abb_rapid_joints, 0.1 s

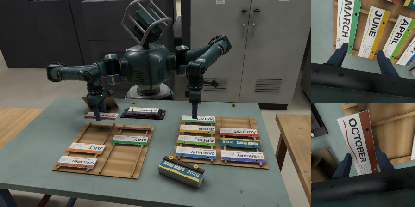R joints 118 62 -101 111 -73 98 -20, 407 -280 77, 1 0 -100, 94 -35 1, 55. L joints 124 27 -117 79 -59 86 -65, 522 155 97, 1 -1 -100, 95 -32 1, 70. Torso joints 248. Base. Camera 1411 -114 696, -86 9 -51, 14 99 -7
T_ROB_R: MoveAbsJ [118.5,61.6,-101.5,110.9,-72.9,97.5,-20.4], vmax, fine, tool0;
T_ROB_R: g_MoveTo 55.1;
T_ROB_L: MoveAbsJ [123.7,26.7,-117.3,78.9,-58.7,85.8,-64.6], vmax, fine, tool0;
T_ROB_L: g_MoveTo 70.1;
Set_torso [247.5];
Set_base [0.0,0.0,0.0];

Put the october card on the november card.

T_ROB_R: MoveAbsJ [122.1,56.6,-98.5,111.1,-67.1,100.5,-14.3], vmax, fine, tool0;
T_ROB_R: g_MoveTo 49.1;
Set_base [0.0,0.1,0.0];
